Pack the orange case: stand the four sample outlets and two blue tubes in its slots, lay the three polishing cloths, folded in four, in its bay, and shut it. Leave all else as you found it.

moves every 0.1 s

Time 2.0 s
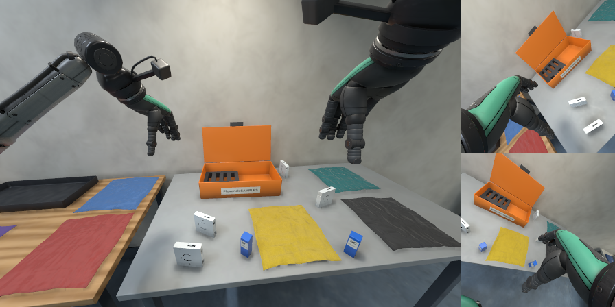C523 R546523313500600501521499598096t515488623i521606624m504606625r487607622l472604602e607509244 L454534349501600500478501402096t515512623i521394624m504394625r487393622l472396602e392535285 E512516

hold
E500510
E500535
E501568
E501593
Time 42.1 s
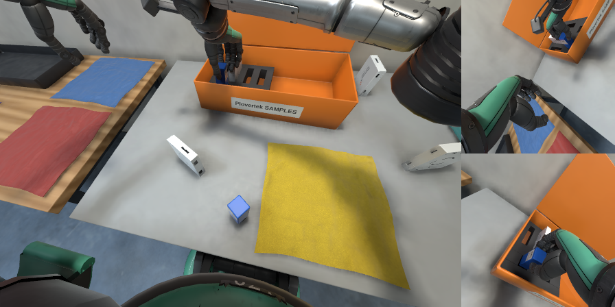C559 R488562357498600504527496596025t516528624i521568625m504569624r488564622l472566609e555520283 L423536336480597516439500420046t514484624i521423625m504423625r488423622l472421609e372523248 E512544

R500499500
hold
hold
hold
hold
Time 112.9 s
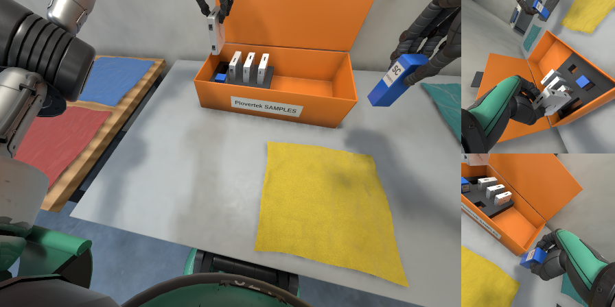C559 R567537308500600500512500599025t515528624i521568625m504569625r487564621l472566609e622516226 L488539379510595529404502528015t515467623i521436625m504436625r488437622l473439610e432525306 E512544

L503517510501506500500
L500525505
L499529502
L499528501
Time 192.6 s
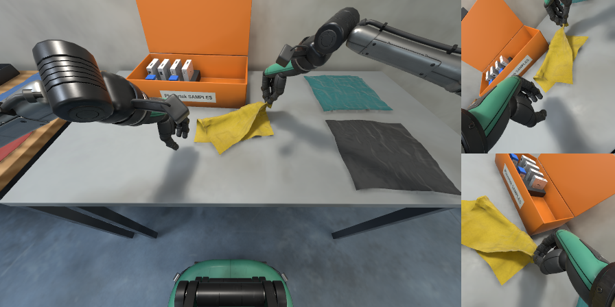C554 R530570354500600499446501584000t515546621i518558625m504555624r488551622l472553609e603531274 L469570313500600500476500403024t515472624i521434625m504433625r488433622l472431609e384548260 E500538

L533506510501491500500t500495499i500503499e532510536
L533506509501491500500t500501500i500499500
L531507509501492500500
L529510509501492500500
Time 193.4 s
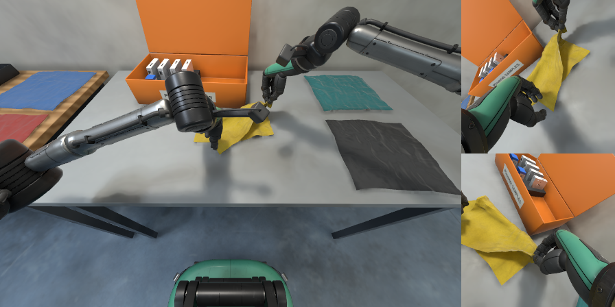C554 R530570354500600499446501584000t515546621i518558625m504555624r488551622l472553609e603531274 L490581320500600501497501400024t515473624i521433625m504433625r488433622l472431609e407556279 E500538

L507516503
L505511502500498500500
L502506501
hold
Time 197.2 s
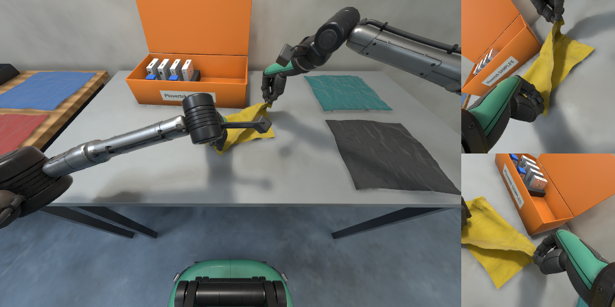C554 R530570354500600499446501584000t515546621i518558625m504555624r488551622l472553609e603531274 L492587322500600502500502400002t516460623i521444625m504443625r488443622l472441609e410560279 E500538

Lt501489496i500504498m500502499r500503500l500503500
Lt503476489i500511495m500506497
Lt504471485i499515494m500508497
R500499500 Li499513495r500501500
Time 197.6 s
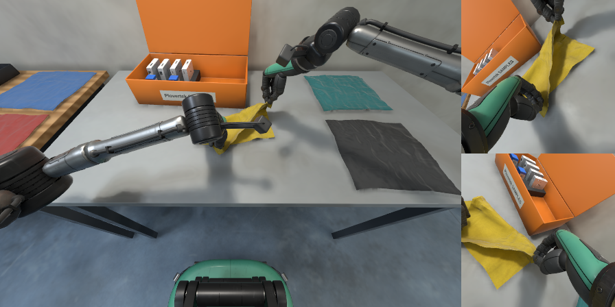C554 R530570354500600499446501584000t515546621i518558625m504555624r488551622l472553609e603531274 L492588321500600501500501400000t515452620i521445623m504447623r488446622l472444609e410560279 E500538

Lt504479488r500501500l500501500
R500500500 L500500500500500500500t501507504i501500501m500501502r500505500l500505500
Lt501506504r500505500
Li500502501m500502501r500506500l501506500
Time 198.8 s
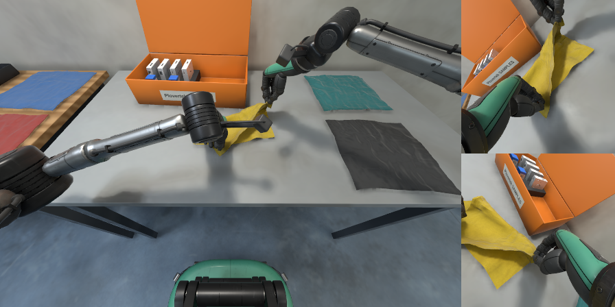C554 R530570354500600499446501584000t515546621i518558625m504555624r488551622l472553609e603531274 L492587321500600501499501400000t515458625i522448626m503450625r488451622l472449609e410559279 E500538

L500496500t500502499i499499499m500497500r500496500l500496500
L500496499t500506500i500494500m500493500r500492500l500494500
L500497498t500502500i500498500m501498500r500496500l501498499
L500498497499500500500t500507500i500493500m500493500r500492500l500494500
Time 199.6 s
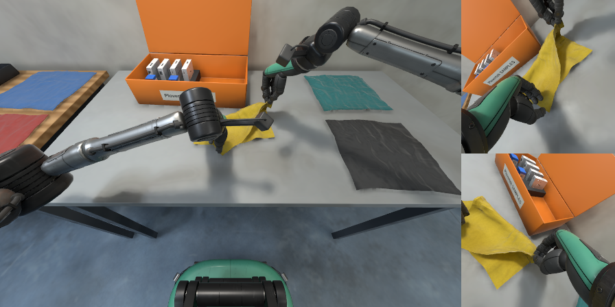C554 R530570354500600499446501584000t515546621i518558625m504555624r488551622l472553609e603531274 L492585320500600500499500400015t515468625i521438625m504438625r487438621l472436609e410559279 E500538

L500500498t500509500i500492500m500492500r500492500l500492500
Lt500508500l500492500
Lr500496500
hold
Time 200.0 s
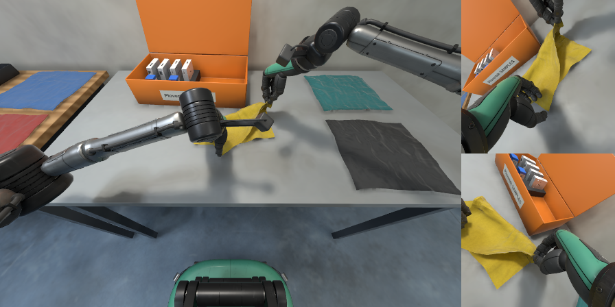C554 R530570354500600499446501584000t515546621i518558625m504555624r488551622l472553609e603531274 L492585319500600500499500400032t515477624i521430625m504430625r487429621l472427609e410559279 E500538

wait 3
L500501500
L500503500
L500504500
L500504499
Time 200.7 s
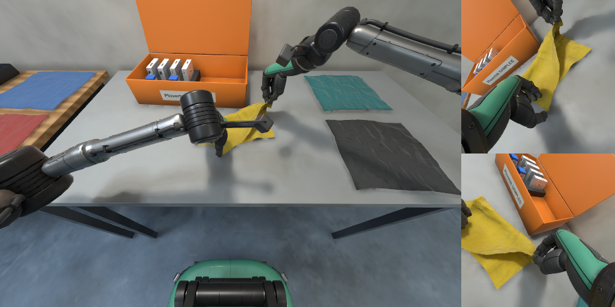C554 R530570354500600499446501584000t515546621i518558625m504555624r488551622l472553609e603531274 L492586319500600500499500400032t515477624i521429625m504430625r487429621l472427609e410560279 E500538

L500504499
L500504499
L499504500
Lm500499500
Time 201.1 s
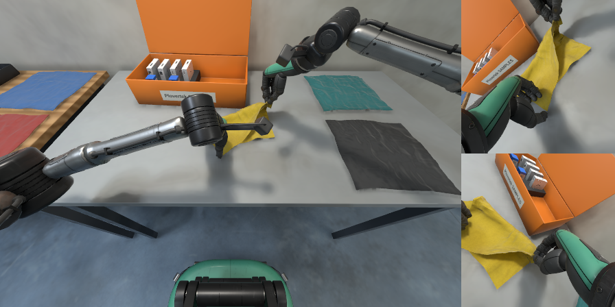C553 R530570354500600499446501584000t515546621i518558625m504555624r488551622l472553609e603531274 L492587319500600500499500400032t515477624i521430625m504430625r487429621l472427609e410560279 E500538

hold
Li500499500
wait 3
L500504500t500499500i500501500m500501500r500501500l500502500
Lt500494499r500505500l500506500
Lt501486497i500505499m500503499l500505500
L500503500t502476493i499511498m500506499r500504500
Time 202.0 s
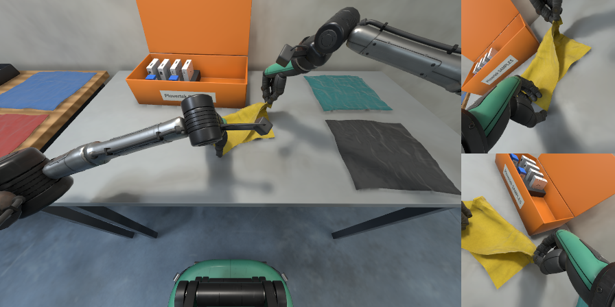C554 R530570354500600499446501584000t515546621i518558625m504555624r488551622l472553609e603531274 L492587320500600501499501400025t515471623i521431625m504431625r487433621l472431609e410560279 E500538

Lt503470488i499517496m500509498r500502500l500502500
Lt502480491r500503500l500503500
L499502499t498519507i501494503m500498502r500499500l500499500
L499502499i501491503m500495502
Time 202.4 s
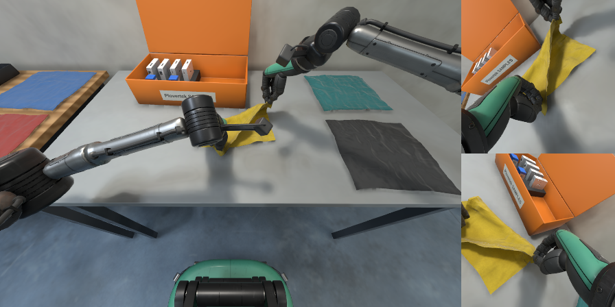C554 R530570354500600499446501584000t515546621i518558625m504555624r488551622l472553609e603531274 L492588319500600500499500400000t516453618i520441623m504439623r487435621l472433609e410560278 E500538

L500503499t499517507i501492503m500496502r500501500l500501500
L500504500t500506501r500501500l500501500
Lt500502501i500498501m500501501r500503500l500503500
Lt500496499i500499500m500500501r500505500l500505500
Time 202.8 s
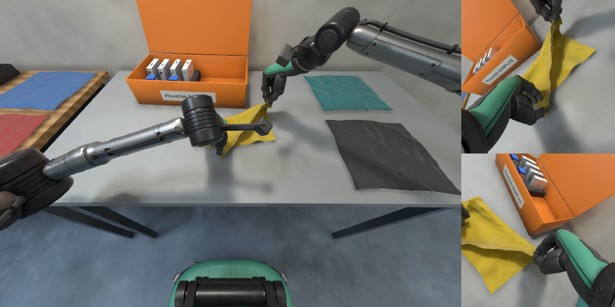C553 R530570354500600499446501584000t515546621i518558625m504555624r488551622l472553609e603531274 L492587319500600501499501400015t515468624i521438625m504436625r487436621l472433609e410560279 E500538

L500504500t501489497i500502499m500501499
Lt502483495i500506499m500502499
L500503500t502483494i500507498m500503499
Lt503479490i499511496m500506498
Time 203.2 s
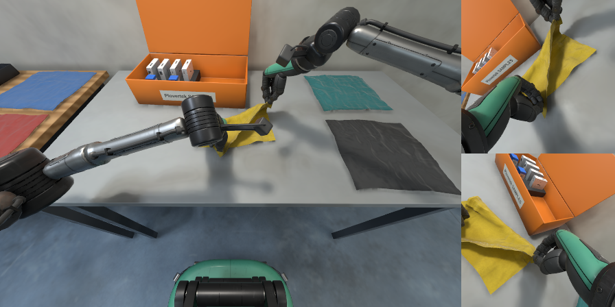C554 R530570354500600499446501584000t515546621i518558625m504555624r488551622l472553609e603531274 L492588319500600500499500400000t516453620i521443623m504439623r487440621l472438609e410560278 E500538

Lt502482491i499511496m500506499r500501500l500501500
L499503499t503483491i499512496m500505499r500502500l500502500
L500500500500500500500t500516506i501499502m500498503r500499500l501500500
Lt501503502i500501500m500498501r500502500l500502500
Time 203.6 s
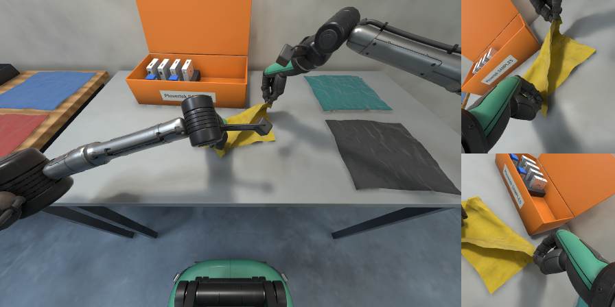C554 R530570354500600499446501584000t515546621i518558625m504555624r488551622l472553609e603531274 L492587319500600500499500400000t515451619i521442624m504443623r487441621l472439609e410560278 E500538

Lt502489495i500509497m500503499r500503500l500503500
Lt504473486i499513494m500507497
Lt503477488r500502500
Lt500516505i500497502m500496503r500496500l500496500
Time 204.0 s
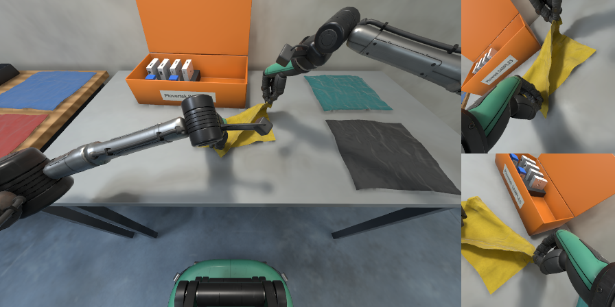C554 R530570354500600499446501584000t515546621i518558625m504555624r488551622l472553609e603531274 L492587319500600500499500400000t515448619i520442624m504445623r487444621l472442609e410560278 E500538

Lm500495502r500496500
Li501497502
hold
hold
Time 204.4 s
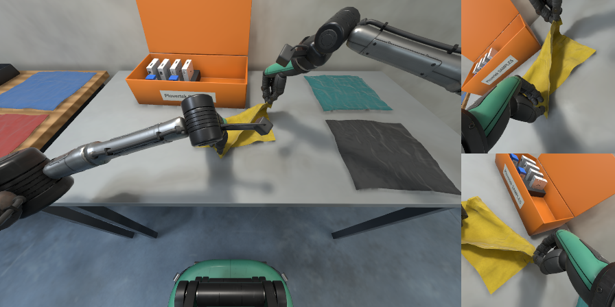C554 R530570354500600499446501584000t515546621i518558625m504555624r488551622l472553609e603531274 L492587319501600501499501400008t515465624i521442625m504441625r487440621l472438609e410560279 E500538

Li501496501
Lt500499500i500498501r500501500l500502500
L500500500t500495500i500504500m500504500r500505500l500506500
L499498501
L499495501500501500500t500495500i500505500m500504500r500505500l500506500
L498492502t500495500i500505500m500505500r500505500l500506500
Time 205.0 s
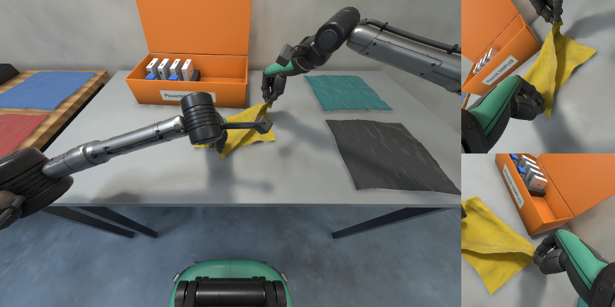C554 R530570354500600499446501584000t515546621i518558625m504555624r488551622l472553609e603531274 L492586320500600500499500400000t515460624i521446625m504444625r487445622l472444610e410560278 E500538

L498489501500501500500t500495500i500505500r500505500l500506500
L498489502499501501500t500495500i500506499m500505500r500505500l501505500
L498489502499502501500t500494499i500506498m500505500r500505500
L498489502500502500500t500497499i499502499m501500500r500499500l500498499
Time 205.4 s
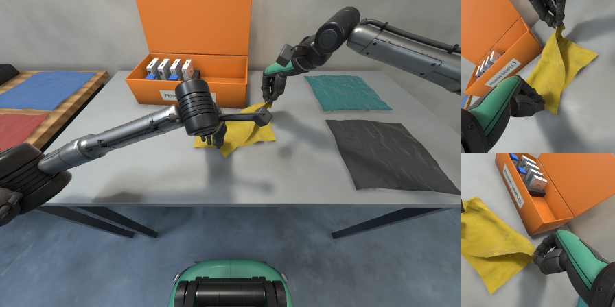C554 R530570354500600499446501584000t515546621i518558625m504555624r488551622l472553609e603531274 L491582320500600500497500400000t515459626i522450626m504450625r487451622l473450610e410558279 E500538

L499491501t500498499m500499500
L499493501m500499500l500497500
Lt501492497i500502499m500502499
Lt501494498i500501500m500501500
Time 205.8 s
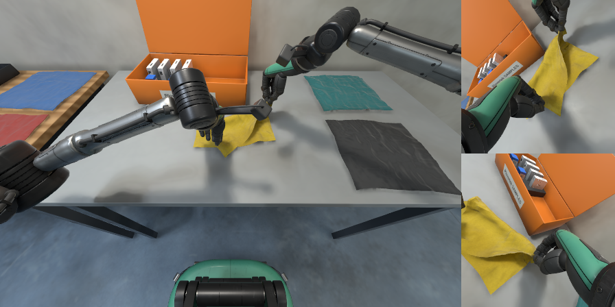C554 R530570354500600499446501584000t515546621i518558625m504555624r488551622l472553609e603531274 L490579321500600500496500400000t514460625i521451625m504450625r487449622l472447609e409557280 E500538

L500500500t501495499i501500500
Lt501496499
hold
Lt501498499i500499500
hold
hold
Lt501496499
Li500499500
hold
hold
hold
hold
hold
hold
Li500498500
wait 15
Lt500497498
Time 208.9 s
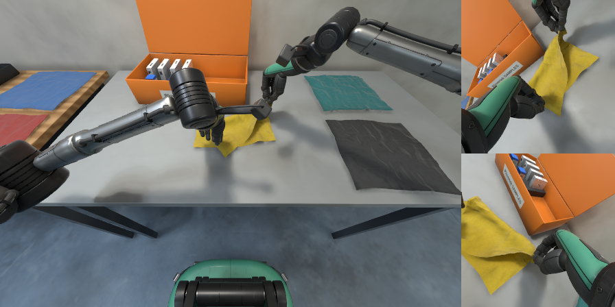C554 R530570354500600499446501584000t515546621i518558625m504555624r488551622l472553609e603531274 L490580321500600500496500400000t514460625i521451625m504450625r487449622l473447609e409557280 E500538

hold
hold
Lt501494499i500499500
Lt501493499
Lt501494499
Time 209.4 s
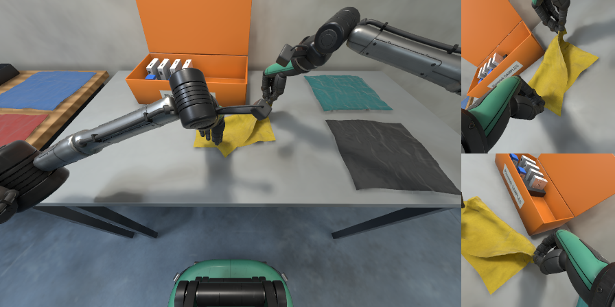C554 R530570354500600499446501584000t515546621i518558625m504555624r488551622l472553609e603531274 L490580321500600500496500400000t513460625i521451625m504450625r487449622l473447609e409557280 E500538

Lt501496499i501498500
Lt501497499
hold
Lt501497499
hold
hold
hold
hold
hold
hold
hold
hold
hold
hold
hold
hold
hold
hold
hold
Li500498500
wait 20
Lt501496499
hold
hold
hold
hold
hold
hold
hold
hold
hold
hold
hold
hold
hold
hold
hold
hold
hold
hold
hold
Lt501497499
hold
hold
Lt501496499
hold
hold
hold
hold
hold
hold
hold
hold
hold
hold
hold
hold
hold
hold
R500501499 L499498499
R500503498 L498497498500499500500t501497499i500498500
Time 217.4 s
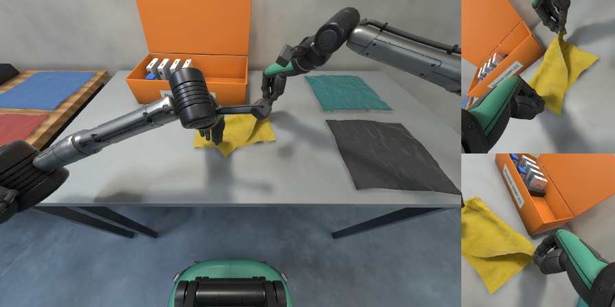C554 R530570354500600499446501584000t515546621i518558625m504555624r488551622l472553609e603531274 L490579321500600500496500400000t514460625i521451625m504450626r487449622l473447609e409557280 E500538

R499505498 L497496497500498500500t501499499i500496500m500499499r500499500l500498500
R499507497 L496495496500497500500i500495501m500498500
R499510496 L494493496500497500500t501506500i500495499m500492500r500492500l499493500
R499512495 L493492495500496500500t501502500i501494500m500497500r500497500l500497500
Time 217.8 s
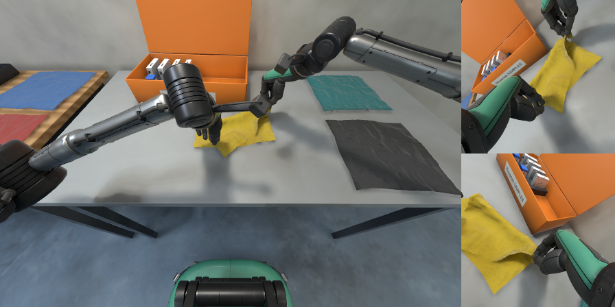C554 R529574352500600499446501584000t515546621i518558625m504555624r488551622l472553609e604532273 L488577319500600500500500400001t514463624i521449625m504445625r487445622l472443609e409557279 E500538

R498511495 L492492495500496500500t501506500i501488501m500493500r500493500l500494500
R498510494501500500500 L492492494500496500500t500502500i500494501m500498500r500498500l500498500
R499510494 L492493495500496500500t500507500i499492500m500493500r500493500l500493500e495492500
R499510493 L492494495500496501500t500502500i499499499m500498500r500497500l500497500e494489501
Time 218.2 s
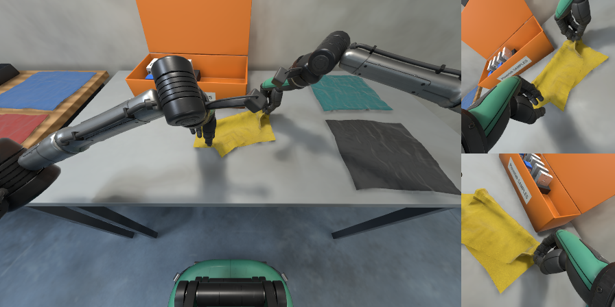C554 R529578350500600500446500584000t515546621i518558625m504555624r488551622l472553609e605534272 L485574317500600500506500400014t514468624i521439626m504440625r487439622l472437609e407555279 E500538

R500509492 L491495496500496501500t501505500i500495499m500494500r500494500l500493500e492489500
R500508491 L490496496499496500500t501501500i500499500m500497500r500498500l500498500e491491498
R500506490 L489496496499497500500t500504500i500496500m500495500r500496500l500496500e490490497
R499505489 L489496496500497500500e489490496
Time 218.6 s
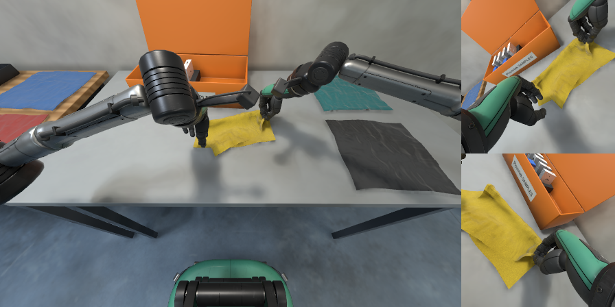C554 R529581347500600500446500584000t515546621i518558625m504555624r488551622l472553609e606535271 L481573316500600500511500401021t515471624i521435625m504435625r487435622l472433609e404551279 E500538

R500505488 L489497496500497500500t500504500i500497500m500497500r500497500l500497500e490491496
R500505487 L489497497500497500500i500498500r500498500l500498500e490491495
R500504487 L488498497500497500500t500502500i500498500m500498500r500498500l500498500e489491495
R500503488 L488497497500497500500t500502500i500497500m500498500r500497500l500497500e488491494
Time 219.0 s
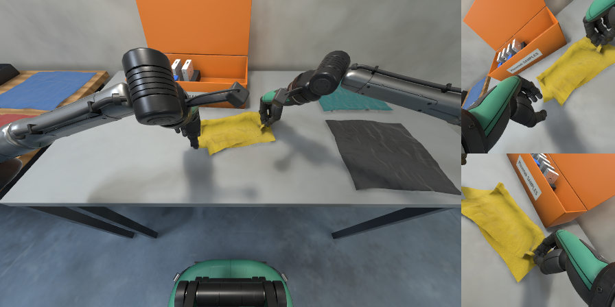C554 R529583342500600500446500584000t515546621i518558625m504555624r488551622l472553609e608535268 L476572314500600500515500401027t515474624i521432625m504432625r487432622l472430609e399547277 E500538

R500503488 L488498496500497500500i500498500e491494494
R500501488500501500500 L489497497500497500500t500502500i500498500m500498500r500498500l500498500
R501502487500502500500 L489498497500497500500
R501501487500502500500 L489498497500497500500t500502500i500498500m500498500r500498500l500498500
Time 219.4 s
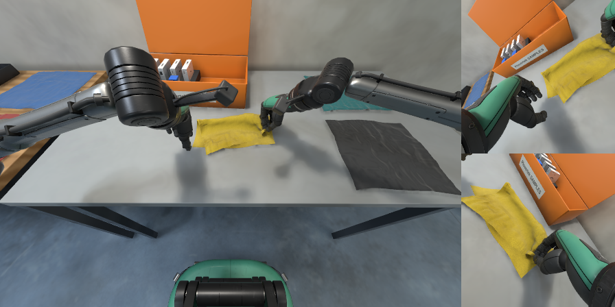C554 R529584337500600500448500585000t515546621i518558625m504555624r488551622l472553609e611536266 L472571313500600500519500402031t515476624i521430625m504430625r487429622l472428609e396545274 E500538

R501501487500502500500 L488497497500497500500
R501501487500502500500 L489497497500497500500t500502500i500498500m500498500l500498500
R501501488 L490498497500497500500i500499500
R501500490500501500500 L492499497r500499500
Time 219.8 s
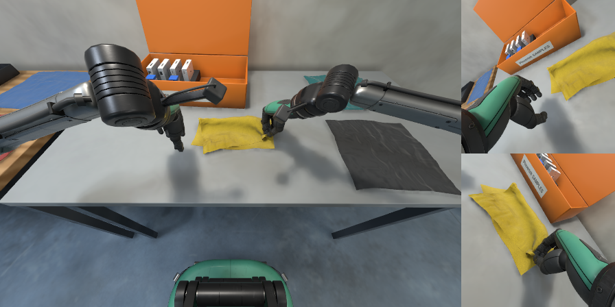C554 R529585332500600500450500586000t515546621i518558625m504555624r488551622l472553609e613536263 L468570312500600500523500403035t515478624i521428625m504428625r487428622l472426609e393545271 E500538

R501500493 L493499498499498500500
R500500495500501500500 L495499499
R500500497 L498499500500499500500
hold
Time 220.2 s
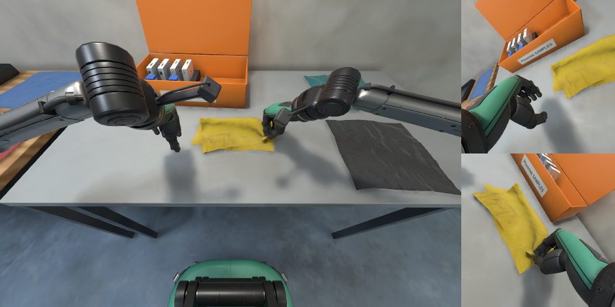C554 R529585330500600500451499587000t515546621i517558625m504555624r488551622l472553609e614536262 L466570312500600500525500403035t515478624i521428625m504428625r487427622l472426609e391545270 E500538

hold
hold
L500500500500502500500
L499500501500504500500
L499500501500507500500
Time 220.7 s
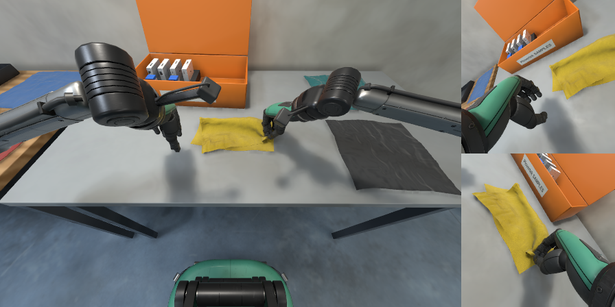C554 R529585330500600500451500587000t515546621i517558625m504555624r488551622l472553609e613536262 L466570312500600500522500402035t515478624i521428625m504428625r487427622l472426609e391545270 E500538

L498500502500510500500
L498501503500514500500
L497501504500515500500
L497501504500516500500
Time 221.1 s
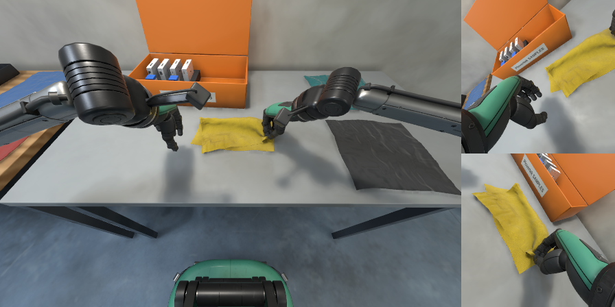C554 R529585330500600500451499587000t515546621i517558625m504555624r488551622l472553609e614536262 L465571313500600500507500400035t515478624i521428625m504428625r487427622l472426609e387544265 E500538

L497501504500516500500
L498501504500516499500
L498501504500516499500
L498501505500517499500
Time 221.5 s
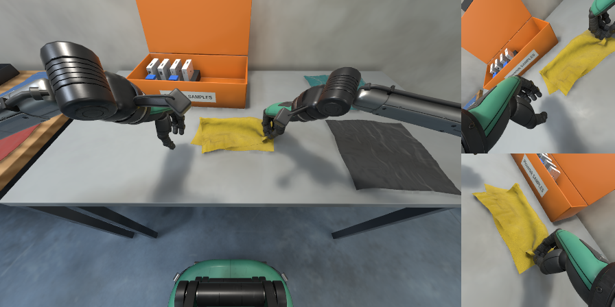C554 R529585330500600500451499587000t515546621i517558625m504555624r488551622l472553609e614536262 L464571315500600500482500402035t515478624i521428625m504428625r487427622l472426609e383543260 E500538

L497501505500517500500
L497501504500516500500
L498501504500516499500
L497501504500516499500
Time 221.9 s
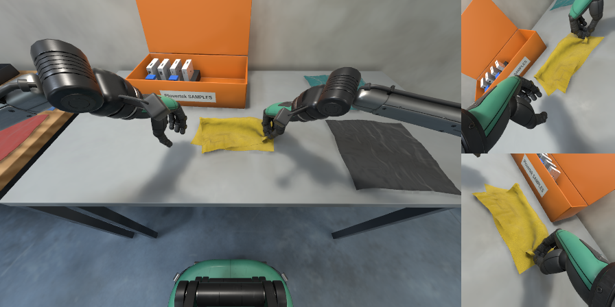C554 R529585330500600500451499587000t515546621i517558625m504555624r488551622l472553609e614536262 L463572317500600500460500408035t515478624i521428625m504428625r487427622l472426609e380542255 E500538

L497501504500516500500e495495493
L497501504500516500500
L498501505500516500500
L498501505500516499500
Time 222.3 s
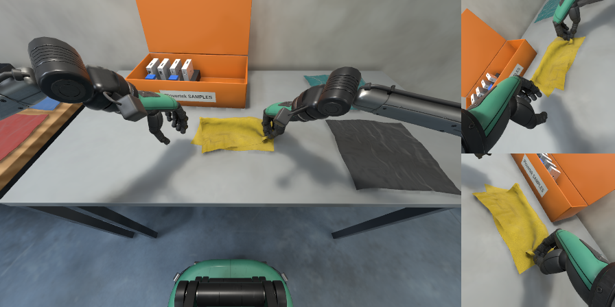C554 R529585330500600500451499587000t515546621i517558625m504555624r488551622l472553609e614536262 L462572319500600500440500420035t515478624i521428625m504428625r487427622l472426609e379541253 E500538

L498501504500516499500
L498501504500516500500
L498501504500516500500
L497501504500516500500
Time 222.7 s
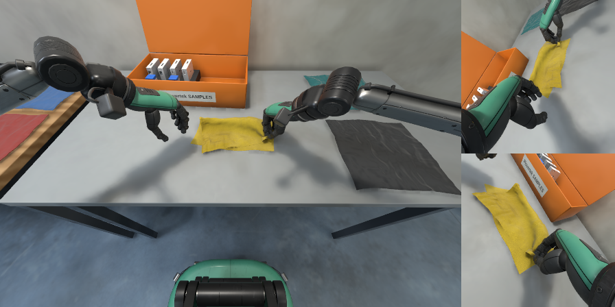C554 R529585330500600500451499587000t515546621i517558625m504555624r488551622l472553609e614536262 L462573321500600500424500436035t515478624i521428625m504428625r487427622l472426609e379542254 E500538

L497501504500517500500
L498501504500517500500
L498501504500516500500
L498501504500516500500
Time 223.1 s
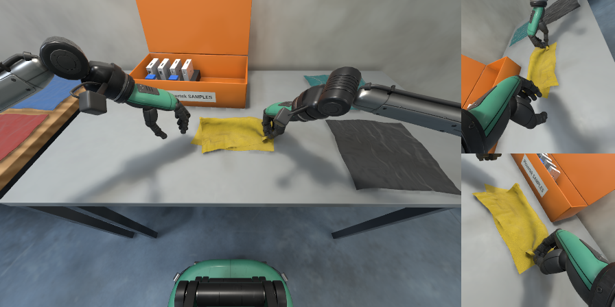C554 R529585330500600500451499587000t515546621i517558625m504555624r488551622l472553609e614536262 L461573322500600500411500455035t515478624i521428625m504428625r487427622l472426609e380543256 E500538

L498501504500516500500
L498502505500516500500
L498502505500516500500
L498503505500516500500
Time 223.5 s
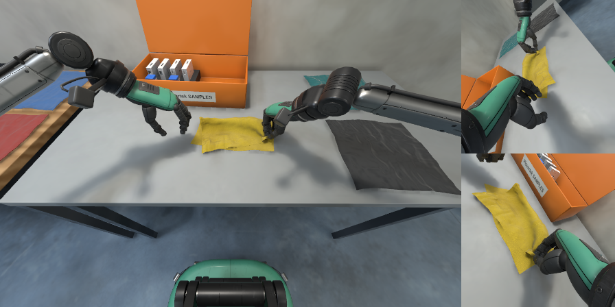C554 R529585330500600500451499587000t515546621i517558625m504555624r488551622l472553609e614536262 L460574324500600500403500476035t515478624i521428625m504428625r487427622l472426609e383545260 E500538

L499505505500517500500e509502512
L501508507500517500500
L502510508500516500500
R500500500 L503514508500516500500
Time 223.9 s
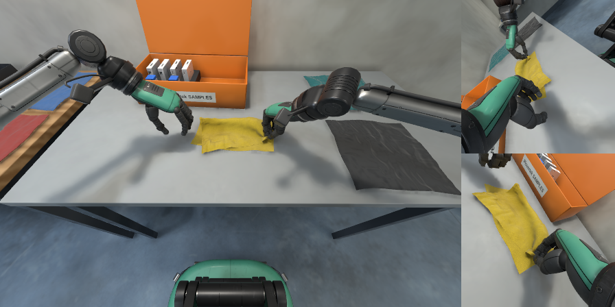C554 R529585330500600500451499587000t515546621i517558625m504555624r488551622l472553609e614536262 L460576327500600500400500497035t515478624i521428625m504428625r487427622l472426609e387547265 E500538

L504516509500516500500
L504515508500514501500
L503512507500512501500
L502509505500509500500
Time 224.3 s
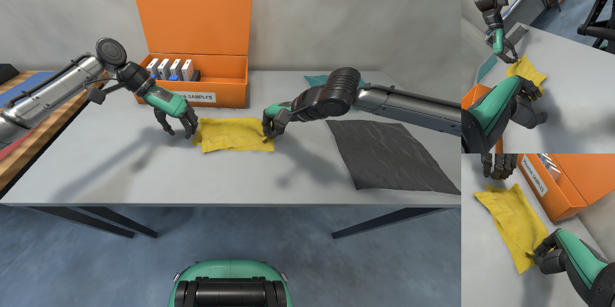C554 R529585330500600500451500587000t515546621i517558625m504555624r488551622l472553609e613536262 L461583330500600500402500520035t515478624i521428625m504428625r487427622l472426609e393549271 E500538

L502506504500506500500
hold
hold
hold
L500500499
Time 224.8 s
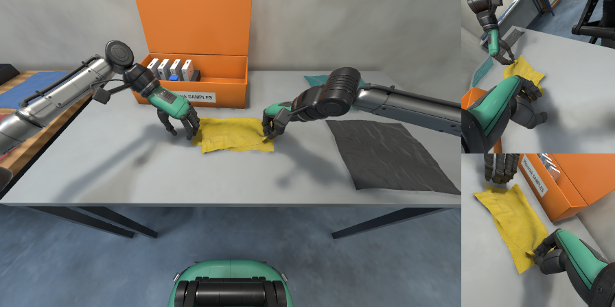C554 R529585330500600500451499587000t515546621i517558625m504555624r488551622l472553609e613536262 L462585331500600500403500525035t515478624i521428625m504428625r487427622l472426609e395550272 E500538

L502503498501500501500
L504505497
L503505498
L501503499
